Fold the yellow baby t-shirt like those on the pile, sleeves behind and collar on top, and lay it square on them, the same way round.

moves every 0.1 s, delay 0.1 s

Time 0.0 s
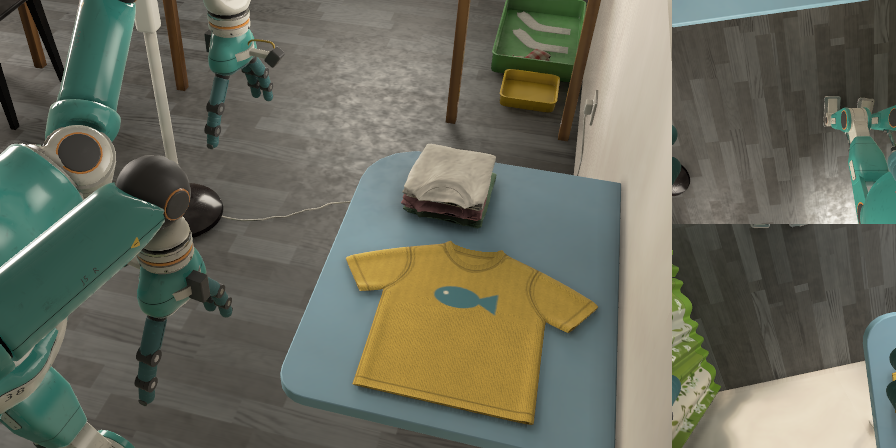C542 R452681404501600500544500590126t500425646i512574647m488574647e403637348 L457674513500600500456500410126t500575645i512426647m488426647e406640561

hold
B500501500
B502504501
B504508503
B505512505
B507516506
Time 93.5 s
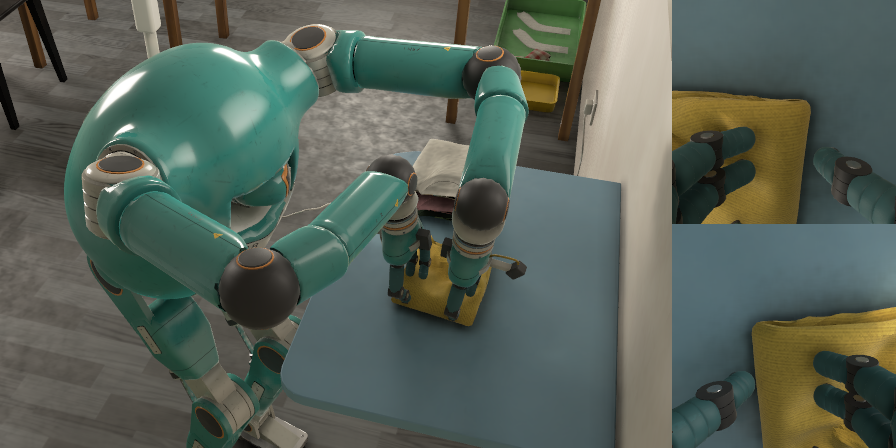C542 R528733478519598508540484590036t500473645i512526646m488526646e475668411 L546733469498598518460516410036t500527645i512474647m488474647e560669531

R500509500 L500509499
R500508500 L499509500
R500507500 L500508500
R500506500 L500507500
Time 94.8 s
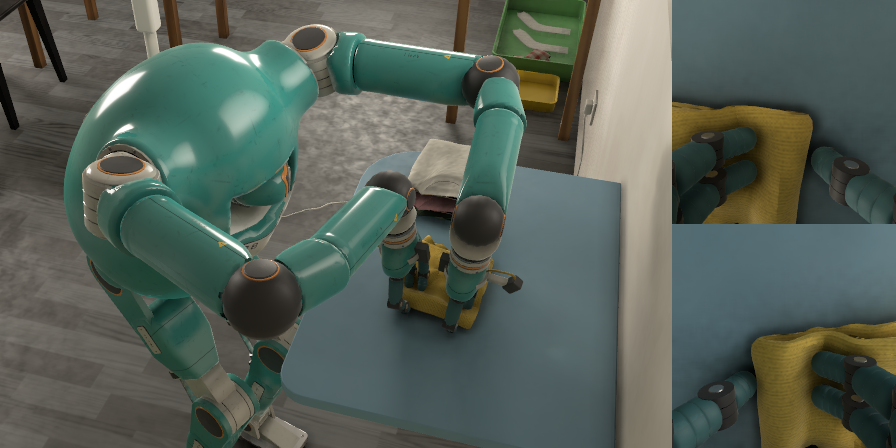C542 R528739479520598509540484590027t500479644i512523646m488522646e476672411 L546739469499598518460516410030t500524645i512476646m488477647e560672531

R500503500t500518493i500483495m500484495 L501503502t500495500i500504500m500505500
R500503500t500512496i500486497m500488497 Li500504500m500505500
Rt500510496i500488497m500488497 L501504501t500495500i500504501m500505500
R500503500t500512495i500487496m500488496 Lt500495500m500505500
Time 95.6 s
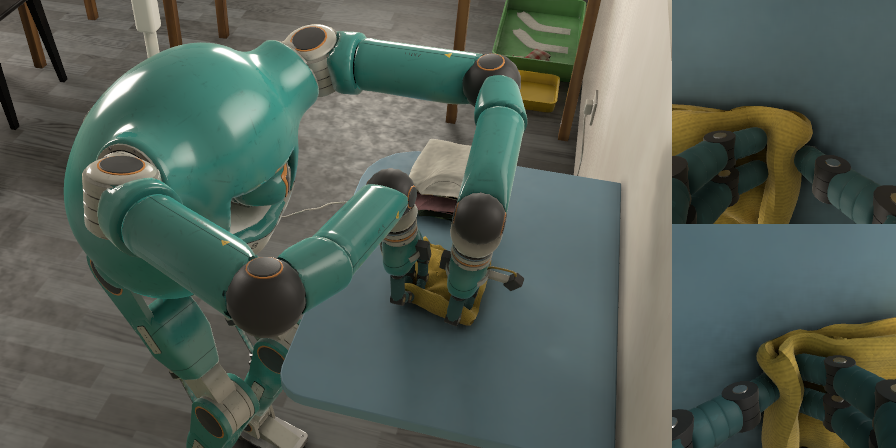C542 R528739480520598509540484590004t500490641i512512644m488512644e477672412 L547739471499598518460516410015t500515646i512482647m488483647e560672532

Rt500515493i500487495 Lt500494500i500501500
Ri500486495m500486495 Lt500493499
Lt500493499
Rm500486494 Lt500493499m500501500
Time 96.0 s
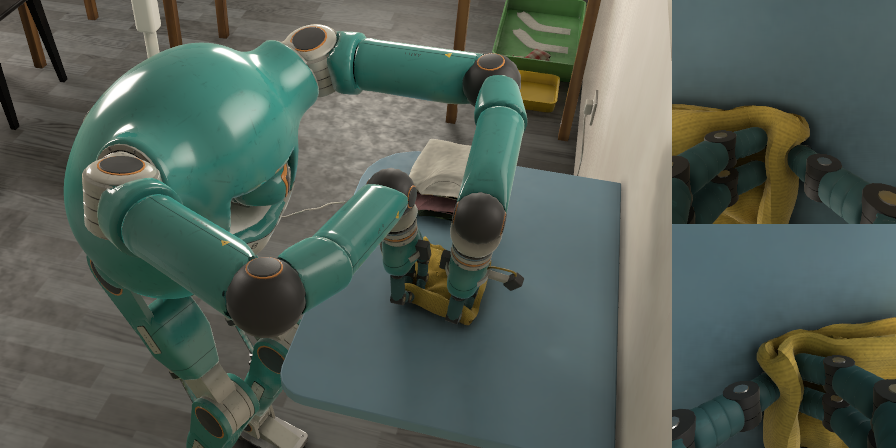C542 R528738480520598509540484590004t500491642i512512644m488511645e477672412 L547739470499598518460516410010t500509646i512481647m488482647e560672532

Rt500516493m500486494 Lt500497499
Rt500516492 Lt500490495i500509498m500508498
Lt500481489i500516494m500515494
Ri500485494m500485494 Lt500476485i500521491m500520491
Lt500479487i500520492m500518492
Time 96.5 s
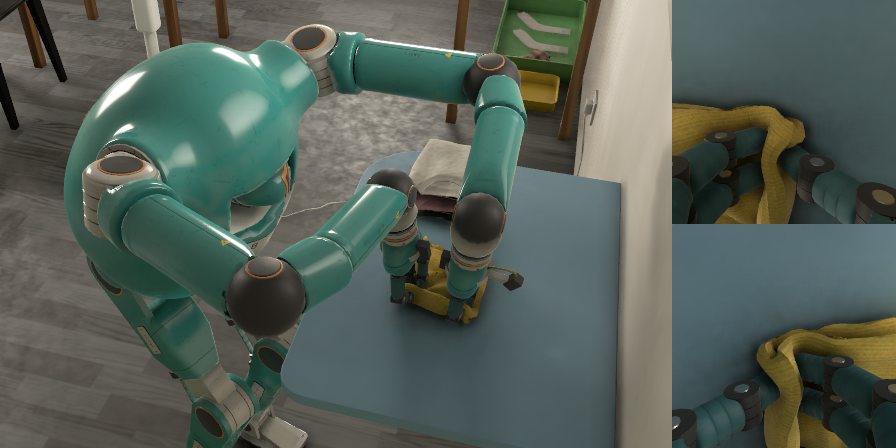C542 R528738480520598509540484590004t500491642i512512644m488511645e477672412 L547739470499598518460516410003t500504644i512483646m488485646e560672532

Lt500480488i500518493m500517493
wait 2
R500500500499499501500 L501499501
R501495501 L501495502499500501500
R501492502498500501500e504489506 L501491502498500501500
R501489503498500501500t500514493i500488495m500487494 L502488502498500501500e502490508
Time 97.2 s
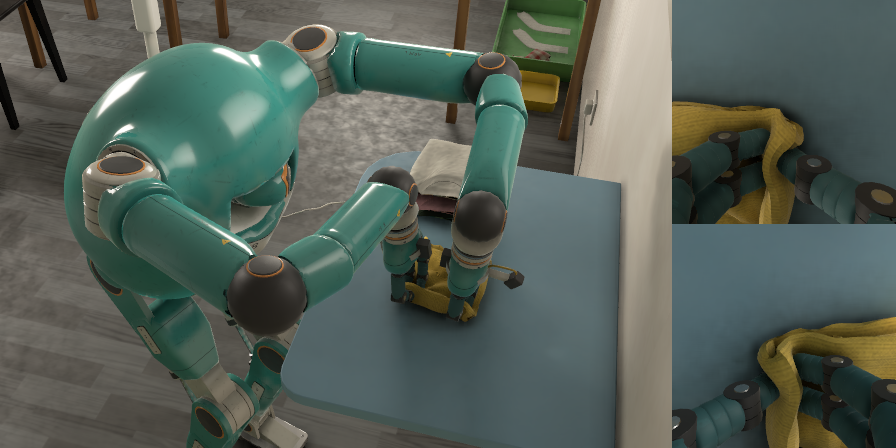C542 R528737480519598508539485591003t500491642i512511644m488511645e477671412 L547738471498598518460516410001t500503644i512485645m488486645e561672533

R501487503498500501500t500509497i500492498m500492497 L502486503498500501500
R502485502t500504499i500496499m500495498 L501485502
R502485502498500501500t500505498 L501485503498500501500
R502483503497500501500t500506498i500494498m500494498 L502484503498500501500
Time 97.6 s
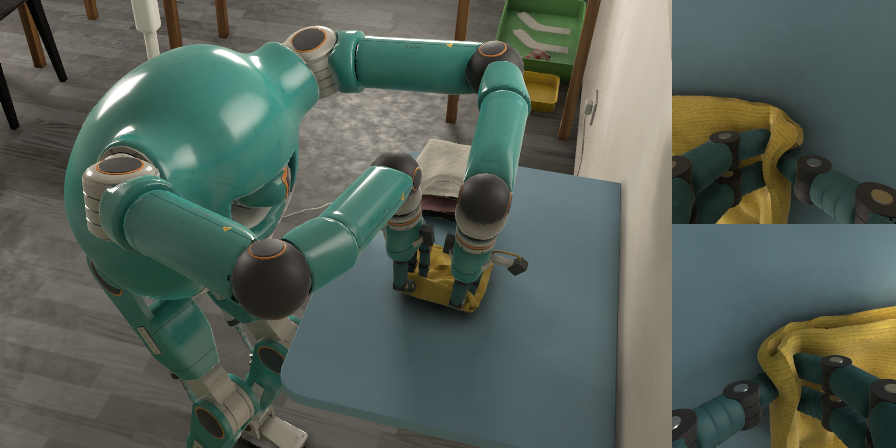C542 R529731481518598506539488591005t500489643i512511645m488511645e478665415 L548732472497599514460512409001t500503644i512485645m488486645e562667537

R502481505497500501500 L502481504498500501500
R501480505498500501500 L502480504498500502500
R502479504498500501500t500507497 L502479504498500502500
R502478504497500501500 L502478504498500501500
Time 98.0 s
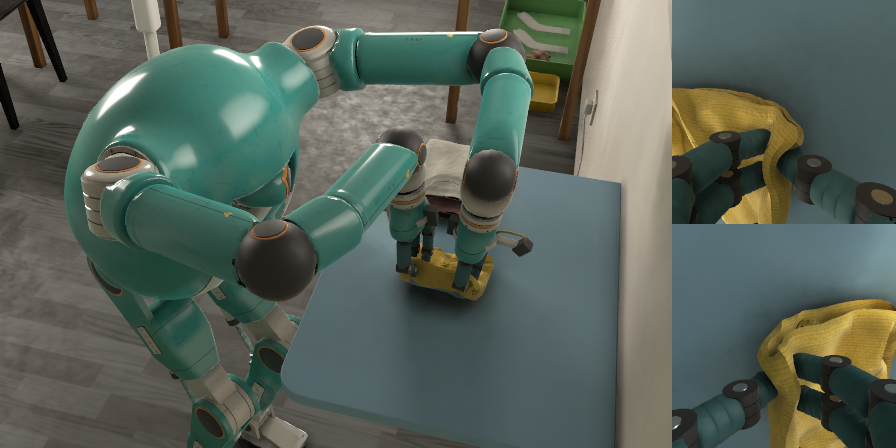C542 R529723482516599502539492592005t500489644i512511645m488511645e480660419 L548723474495599511460508409001t500503644i512485645m488486645e562664541

R502478504497500500500 L502477504497500501500
R502478504497500500500 L502477504
R502477504497500501500 L502477504498500501500
R502477503498500501500e501483511 L502478503498500501500
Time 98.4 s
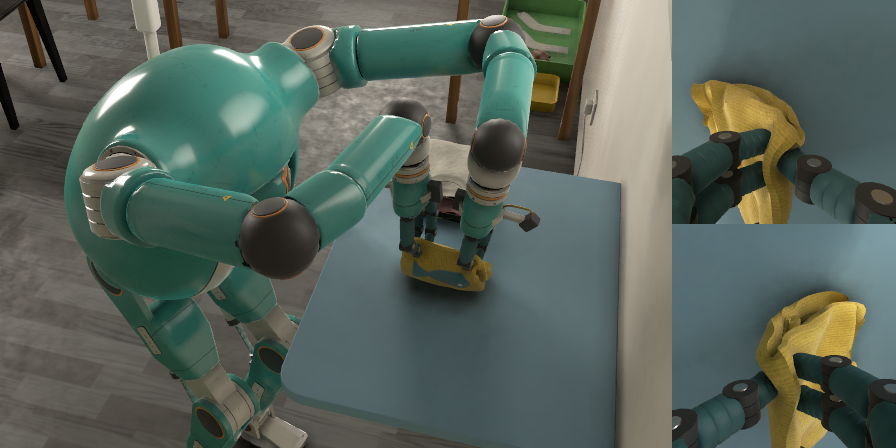C542 R530715484516599498539496592005t500489644i512511645m488511645e481656422 L549715475494600508460505409001t500504644i512485645m488486645e562661544

R501479502498500501500 L501479502497500501500
R501479501497501501500 L500479501497500501500
R501480501497500501500 L501481501498500501500
R500481500497500501500 L500481499498500502500
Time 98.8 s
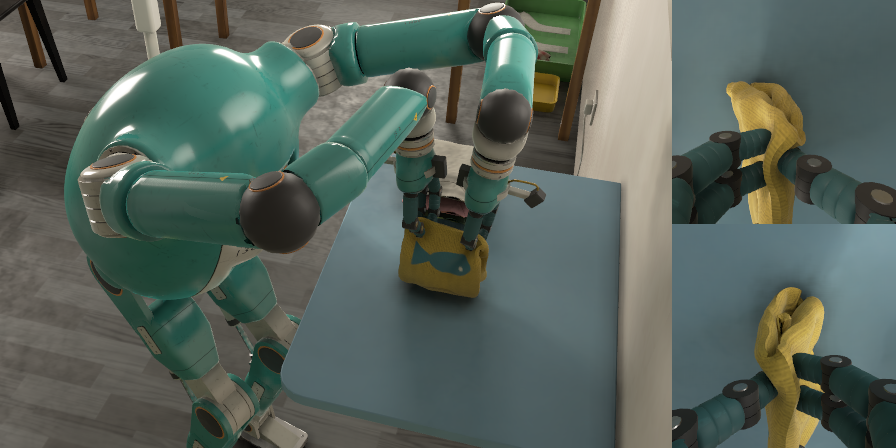C542 R530705485514599494540500592005t500489644i512511645m488511645e481649426 L549705476493600504460500409001t500504644i512485645m488486645e562657547

R499482498 L499481498498500502500
R499482497498500500500 L499482497498500501500
R499482496497500501500 L498482496498500501500
R499482496497500501500 L498482496497500501500
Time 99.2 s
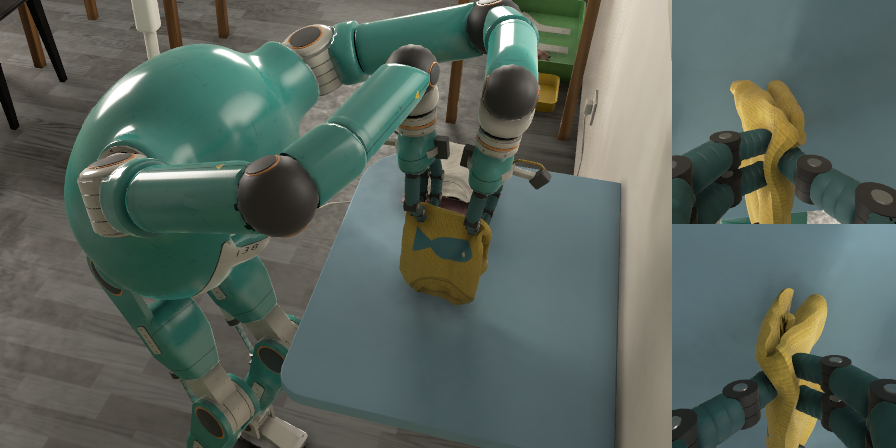C542 R530696484514599490540504592005t500489644i512511645m488511645e480644428 L549696475490600500460496409001t500504644i512485645m488486645e561654547

R498482495497500501500 L498483495497500501500e496490499
R497483494497500501500 L498483494498500501500
R497483493497500501500 L497483493498500501500
R497483492 L497484493498500501500
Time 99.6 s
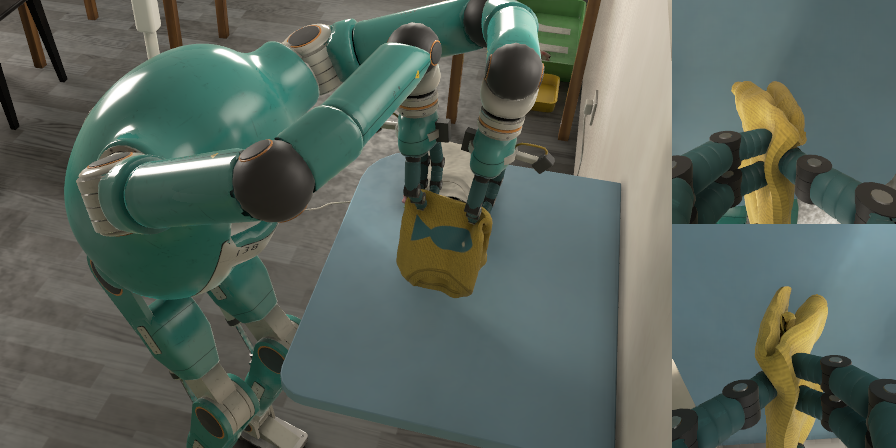C542 R529688482512598486539508592005t500489644i512511645m488511645e478641430 L548688473489599497459492409001t500504644i512486645m488486645e559650546

R497484492498500500500 L496484492497500501500
R496484492497500501500e493489502 L496484491497500501500
R496484491497500501500 L496484491498500501500
R496486491497500501500 L496485491498499501500
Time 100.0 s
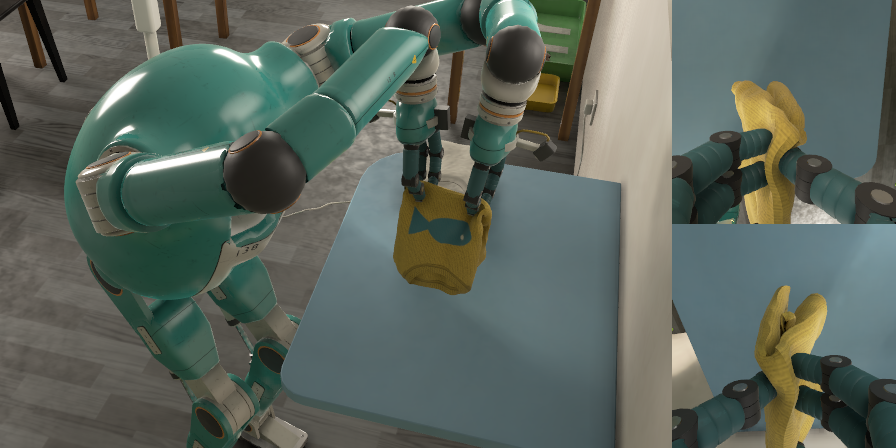C542 R527681478511598482540512591005t500489644i512511645m488511645e476637430 L546681469487599493460488409001t500504644i512486645m488486645e557647543

R497491494 L497491494
hold
hold
hold
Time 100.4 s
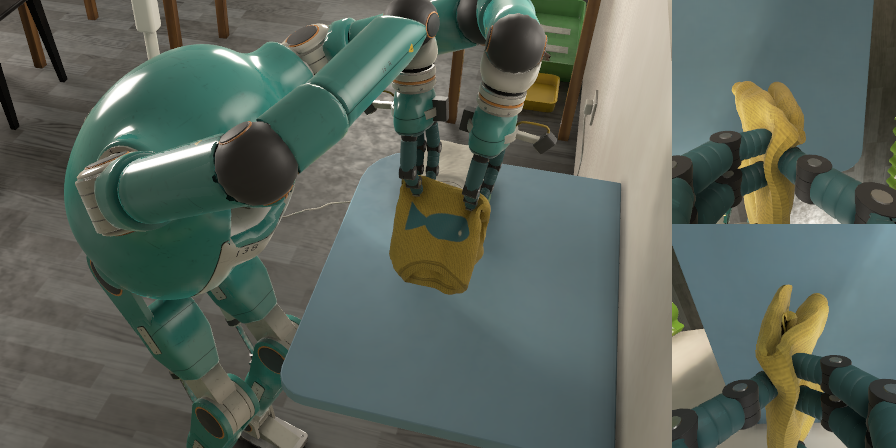C542 R526678476510598481539514591005t500489644i512511645m488511645e475636430 L545678467487599491460487409001t500504644i512486645m488486645e556647541

hold
hold
hold
hold
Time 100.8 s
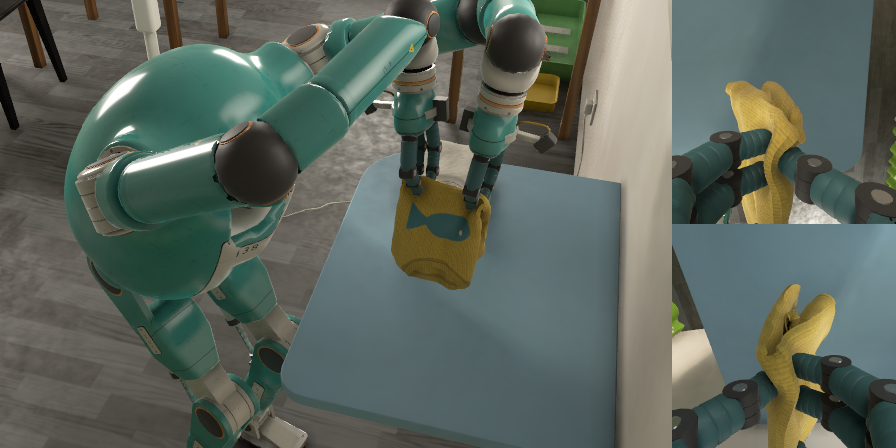C542 R527678476510598481539514591005t500489644i512511645m488511645e475636430 L545678467487599491460487409001t500504644i512486645m488486645e556647541

R500507500498500500500 L500507500498500501500
R500515500497500501500 L500514500497500502500
R500518501497500501500 L501517501496500502500
R500517501496500501500 L501517500496501502500
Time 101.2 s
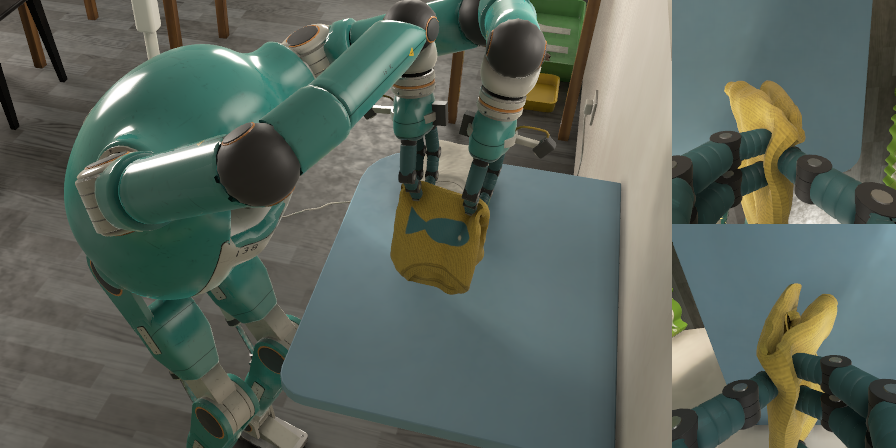C542 R527682476509597478539517590005t500489644i512511645m488511645e476637430 L545682467485598488461483410001t500504644i512486645m488486645e559650544

R500517501496500501500 L500517500496501502500
R500517500496500502500 L499517500497500502500
R500517500497500501500 L500516501497499501500
R500517501497500501500 L500517501496500501500
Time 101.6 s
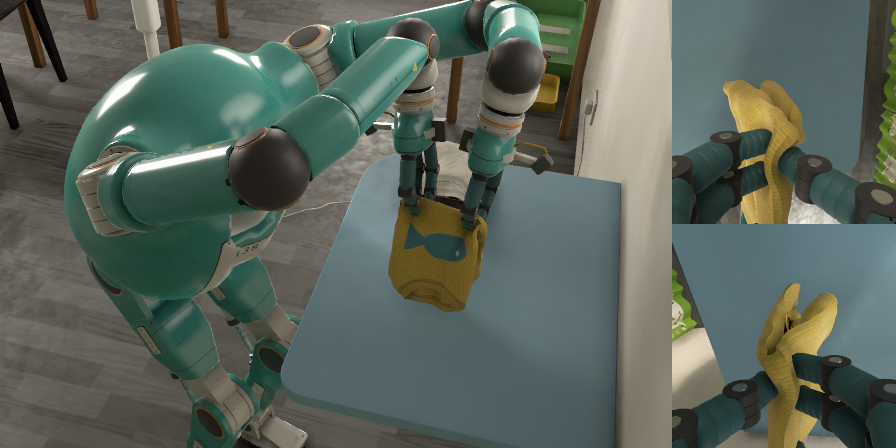C542 R527689476508596472539523589005t500489644i512511645m488511645e479640431 L545690467483597483461478411001t500504644i512486645m488486645e562654548

R500517501496499501500e506504505 L500517500496500502500
R500517500496499501500e505502505 L501517501496500502500
R500517500496500501500 L501516501496500502500
R500516501497500501500 L500515500497500502500
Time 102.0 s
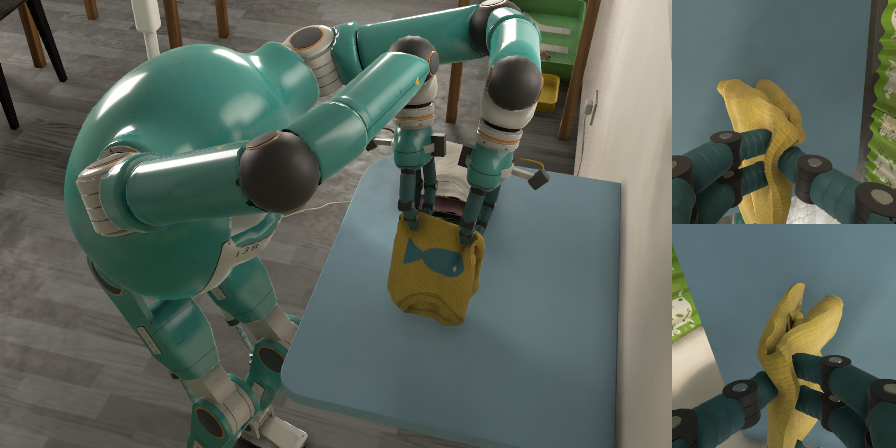C542 R527697476507594467538528588005t500489644i512511645m488511645e482642433 L545697467481596478462472412001t500504644i512486645m488486645e564659552

R500510501498500501500 L500510500498500501500
hold
R499500500 L500500500
hold
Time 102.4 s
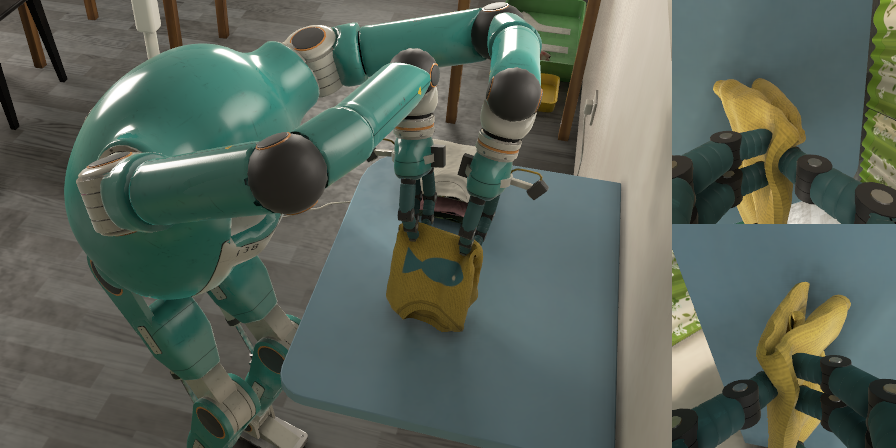C542 R527700476506593464538531587005t500489644i512511645m488511645e483643434 L546700467480595475462469413001t500504644i512486645m488486645e565661554

R500500500
B500501500
B498504501
B495510503
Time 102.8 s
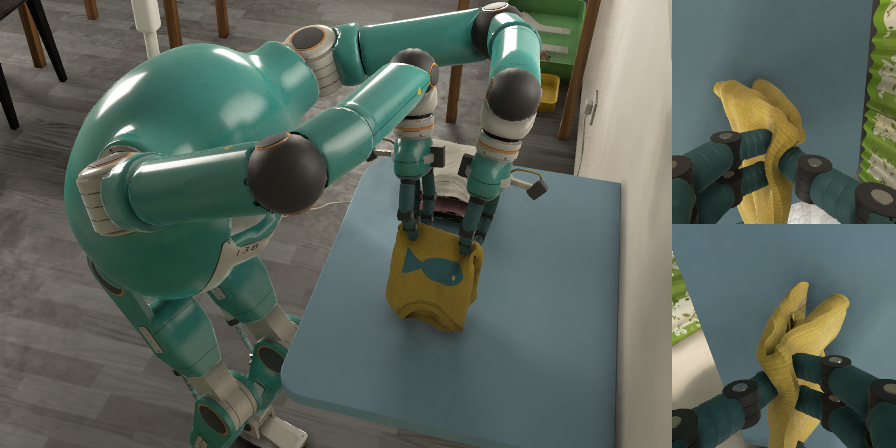C542 R527700476506593465538531587005t500489644i512511645m488511645e483643435 L546700468480595475462469413001t500504644i512486645m488486645e565661554

B492516505
B490521506
B488526506
B486529507
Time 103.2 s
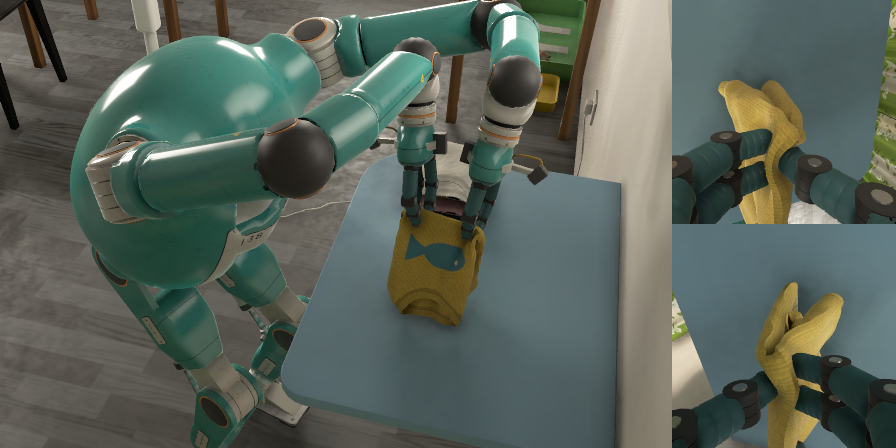C542 R529700487506593465536531588005t500489644i512511645m488511645e486643445 L548700479480595475463469412001t500504644i512486645m488486645e566661566

B484532509
B483534510
B482536509
L500500500 B482536509
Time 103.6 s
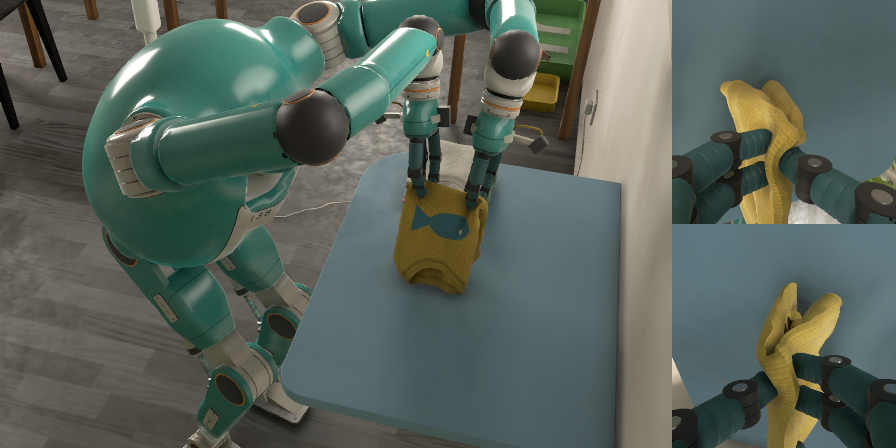C542 R532700504507593465534531589005t500489644i512511645m488511645e489643458 L551700496481595474466469411001t500504644i512486645m488486645e567661580

B483536509
B483534509
B484532509
B486529508
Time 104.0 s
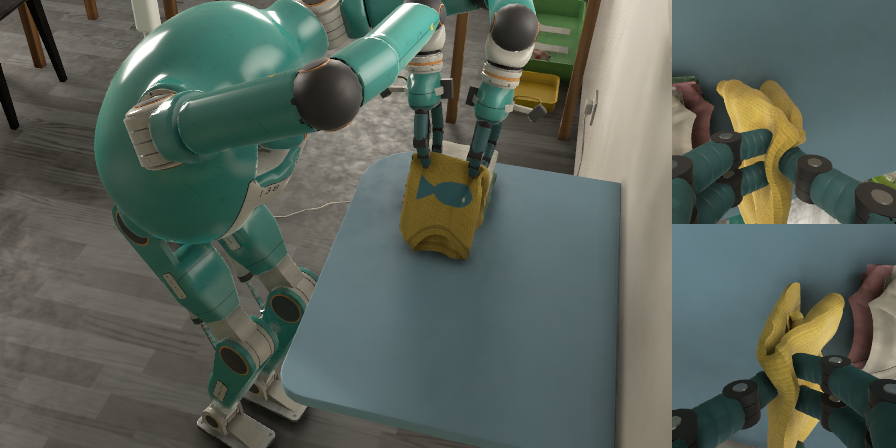C542 R535700523508593465532531590005t500489644i512511645m488511645e494643476 L555700516481595474468469410001t500504644i512486645m488486645e568661601

B488525507
B490521505
B493516504
B495510503
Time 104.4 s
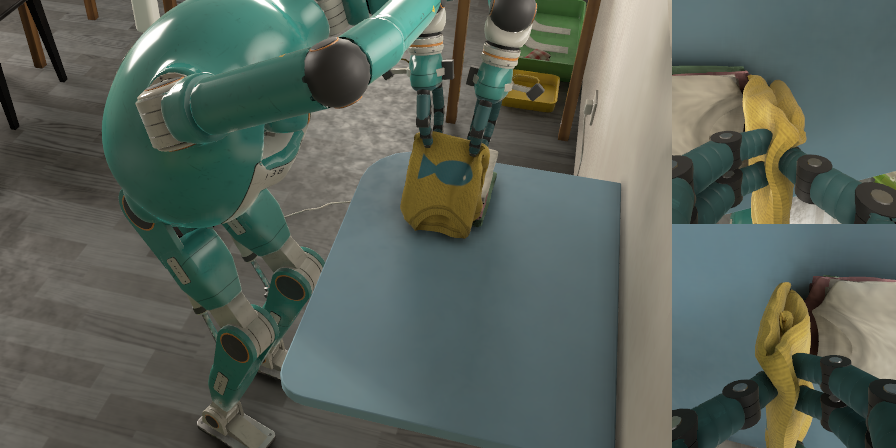C542 R537700537509593465530531590005t500489644i512511645m488511645e497643490 L557700530482595473470469410001t500504644i512486645m488486645e568661616

B498504502
hold
hold
hold
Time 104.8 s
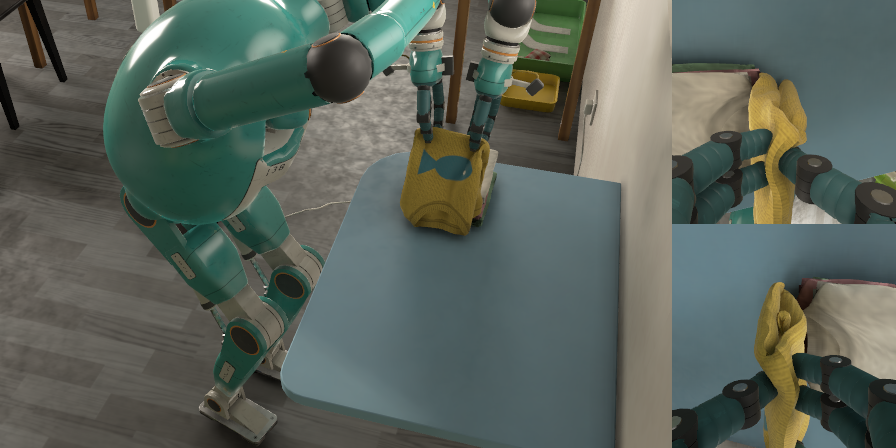C542 R538700539509593465530531590005t500489644i512511645m488511645e498643493 L557700532482595473470469410001t500504644i512486645m488486645e568661620

hold
hold
hold
hold
R502500504498500500500 L502500504499500501500
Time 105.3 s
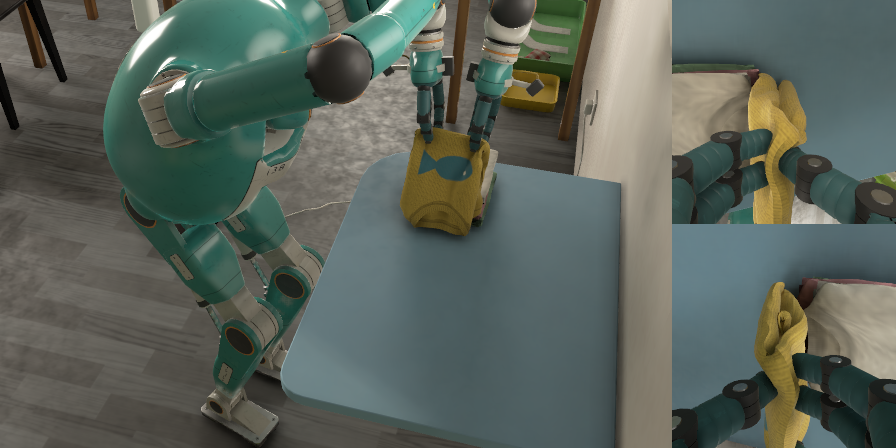C542 R538700539509593465530531590005t500489644i512511645m488511645e498643493 L557700532482595473470469410001t500504644i512486645m488486645e568661619

R503500509497500501500 L503500509497500501500
R503500512496500501500 L504500512496500501500
R503500511496500501500 L504500511496500501500
R504500510496500500500e504496517 L504500510497500501500
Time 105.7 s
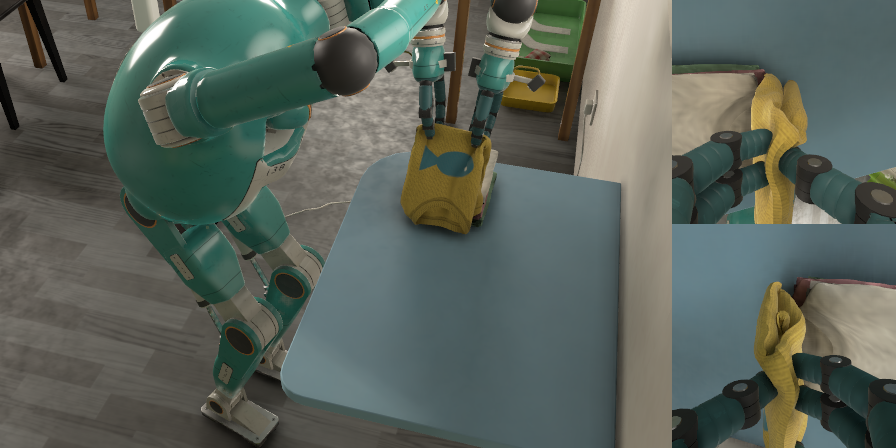C542 R539700543508592461529535589005t500489644i512511645m488511645e500643498 L558700535481593470470465411001t500504644i512486645m488486645e569662624

R504500509497500500500e502493518 L504500510497500501500
R503500510497500501500e501492519 L503500510496500502500
R503500510496500501500e502494520 L503500510496500502500
R504499510496500501500e503497519 L504499510497501501500
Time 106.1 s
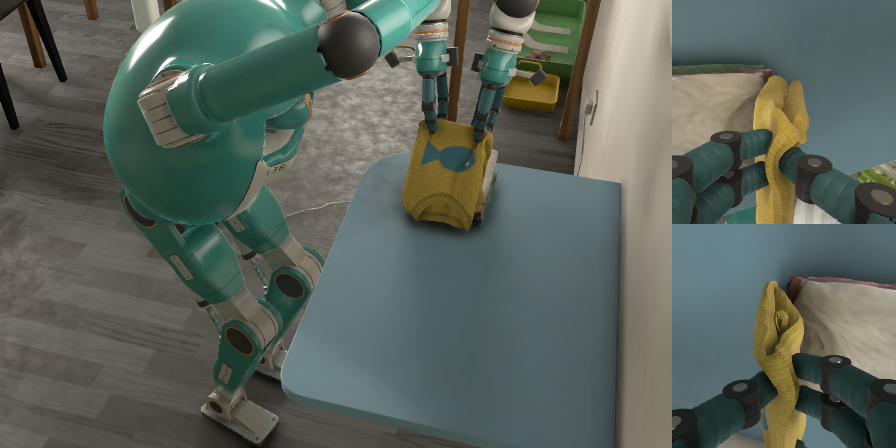C542 R540700547507590456529540587005t500489644i512511645m488511645e501640505 L560700539479591464471459413001t500504644i512486645m488486645e569663631

R504500510496500501500e503500517 L504500510497501501500
R503501510497500500500m500494498 L504501510497500501500
R503502510497500500500 L504502510497500501500
R504502510497500501500 L503503510497500502500
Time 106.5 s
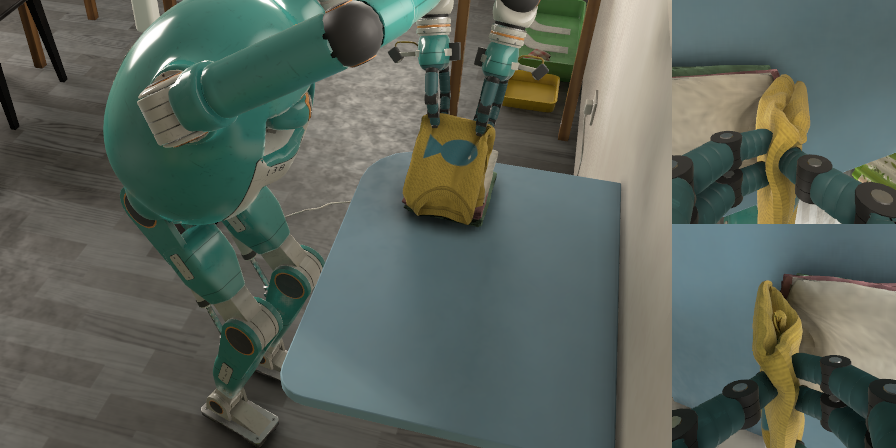C542 R542701551506587451529545584005t500489644i512511645m488511645e503640515 L561700544478589460471455416001t500504644i512486645m488486645e568665639

R504504510497499501500 L504504510497500502500
R503505510497499500500 L504505510497500501500
R503506509497500500500 L503505510497500501500
R503506510497500501500 L503506509497500501500
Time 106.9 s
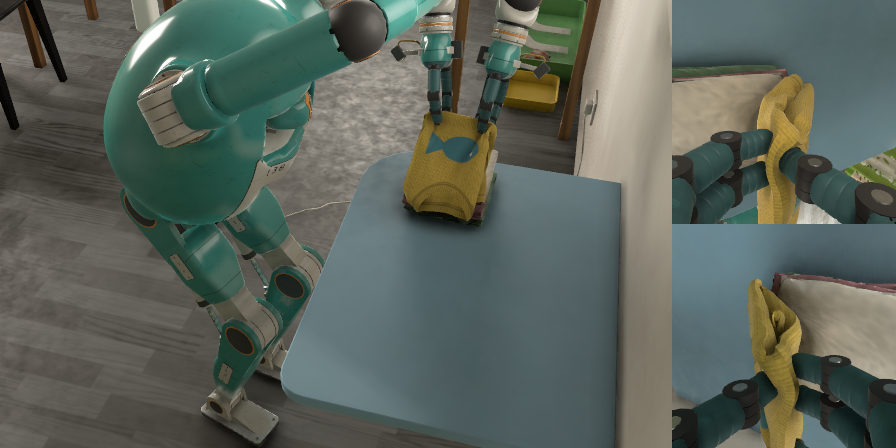C542 R543702555505585448528549583005t500489644i512511645m488511645e504642520 L563702548476587457472451417001t500504644i512486645m488486645e567667644

R503507510497500501500 L504507509497500501500
R503508509497500500500m500494498 L504508510497500501500
R503508509497499500500 L503508509497500501500
R503507509497499501500 L503508509497500501500
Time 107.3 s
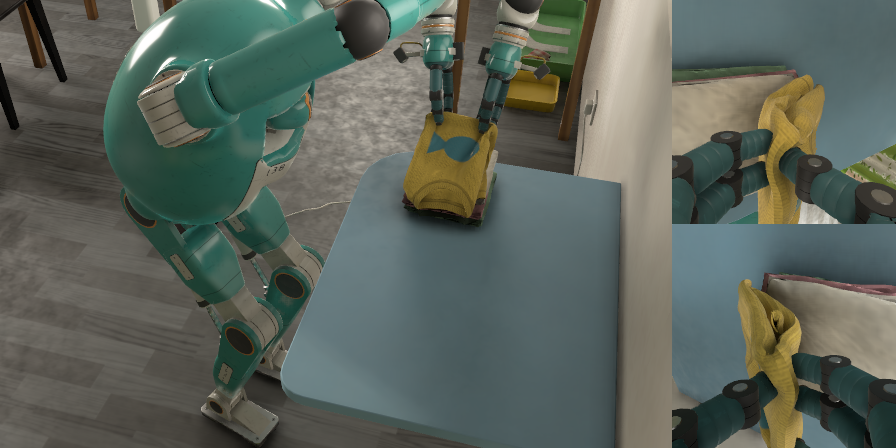C542 R544706559505582443527553580004t500489644i512511645m488511646e506646528 L564706552475584452473446420001t500504644i512486645m488486645e565669652

R503507508497500501500 L503507508497500501500
R503507508497500500500i500494498 L503507508497500501500
R503508508497499500500 L503508508498500501500
R502508508 L503508508498500501500
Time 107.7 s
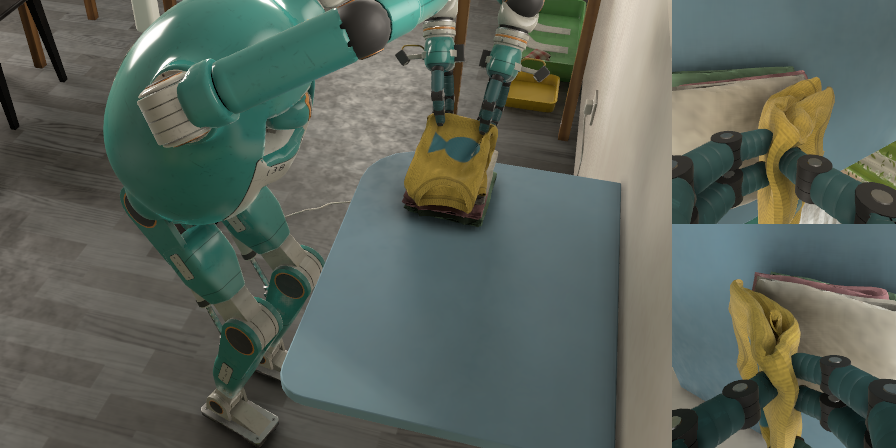C542 R546709563504580440526557578004t500489644i512510645m488511646e506649534 L565709556474582449474443422001t500504644i512486645m488487645e564671657

R502508507498500500500 L502508507498500501500
R502509507498500500500 L502509507498500501500
R502509507498500501500 L503509507498500501500
R502509507497499501500e499506514 L503509507498500501500
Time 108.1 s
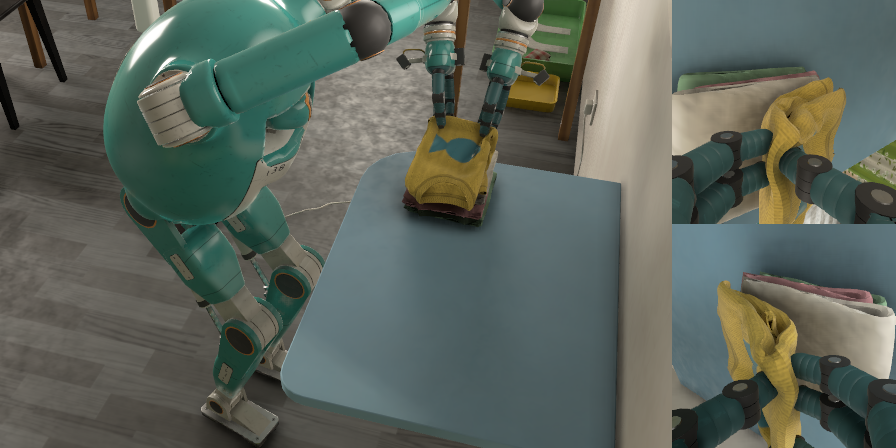C542 R547713566503578438526560576004t500489644i512510645m488511646e507653539 L566713559472580446474440424000t500504644i512486645m488487645e562672661

R503509507497499500500 L503509507498500500500
R502508506498500500500 L502509506497500500500
R502508505498500500500 L502508505498500501500
R502507505 L502507505498500501500
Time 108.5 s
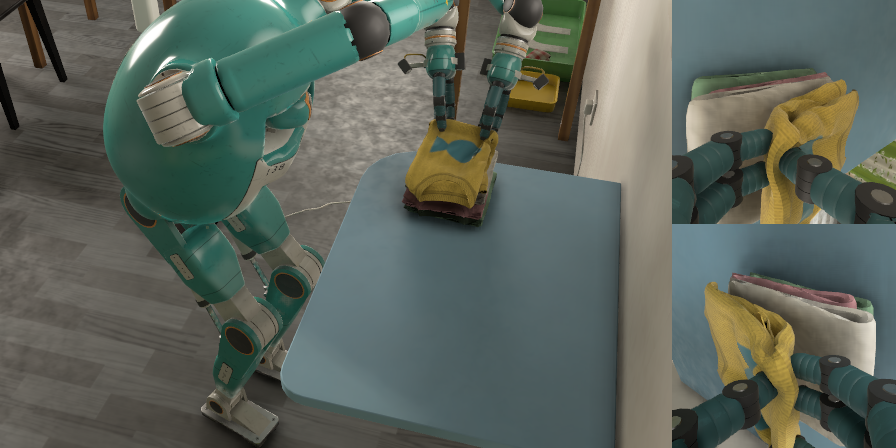C542 R547716568503576435525562574004t500489644i512510645m488511646e507655544 L567716561472578444475438426000t500504644i512486645m488487645e561673664

R501507505498499500500 L502507505
R501507505 L501507505499500500500
R501507504499500500500 L501507504499500501500
R501507504499500500500 L501507504498500501500
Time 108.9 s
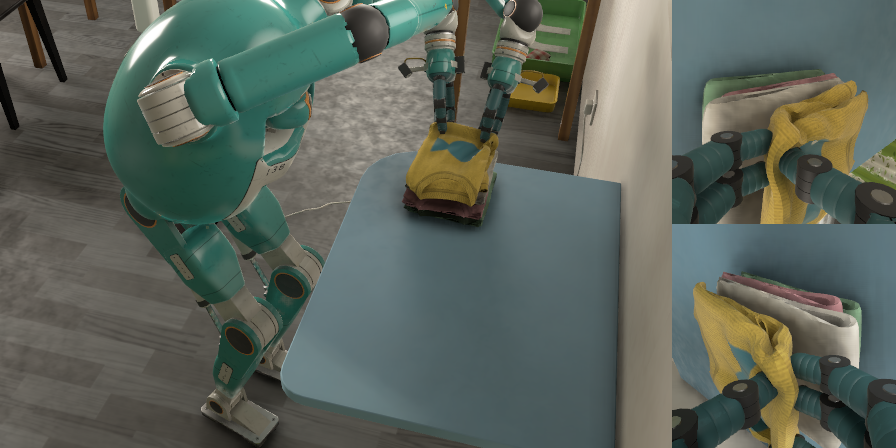C542 R548719570504574433525564573004t500489644i512510645m488511646e507658548 L568719563471577442475436427000t500504644i512486645m488487645e559674666

R502506504498500500500 L502506504
R501506503 L502506504499500500500
R501506503499499500500 L501506503499500500500
R501506503499499500500 L501506502499500501500
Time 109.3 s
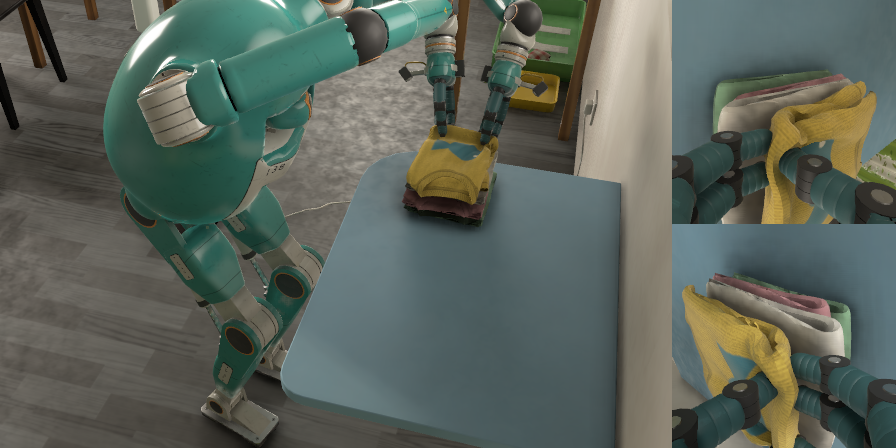C542 R549722572504573432525566571004t500489644i512510645m488511646e506661551 L568721565471575441476434429000t500504644i512486645m488487645e558674668

R501505503498500500500 L501505502499500501500
L501503502
L500501501
R500500500
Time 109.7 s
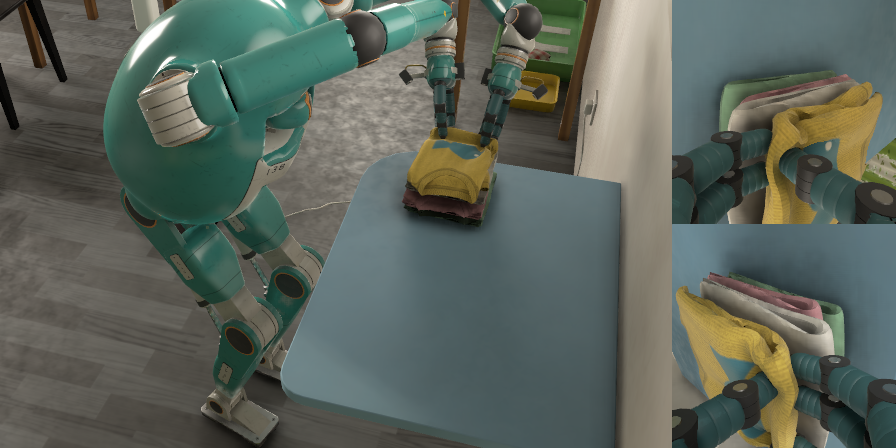C542 R549723572504572430524567570004t500489644i512510645m488511646e506664553 L568723565470574440476433429001t500504644i512486645m488487645e558675669

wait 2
R500501501501499500500 L500501501
R500501502 L501502502
R501500502501500500500t500508497 L501502502
R501500502m500493498 L501501502
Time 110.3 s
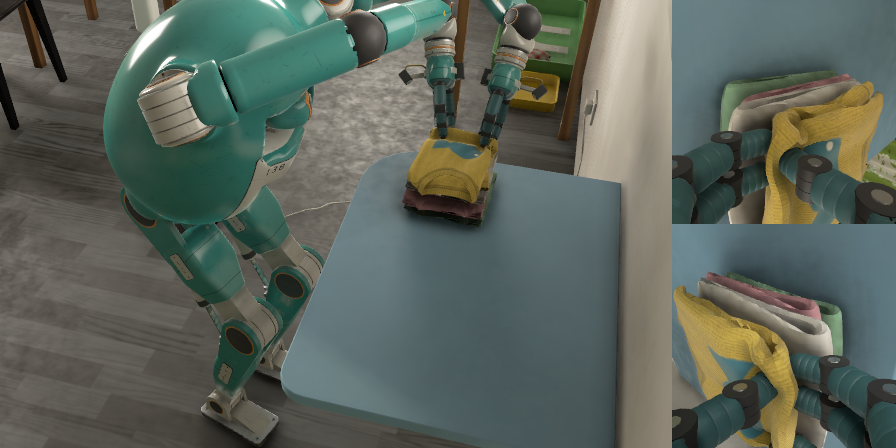C542 R549723573504572431524566571004t500489644i512510645m488511646e506664553 L569723566470574440476433429001t500504644i512486645m488487645e558675669

Ri500494498 L501501502
R500501501
hold
Rm500493497
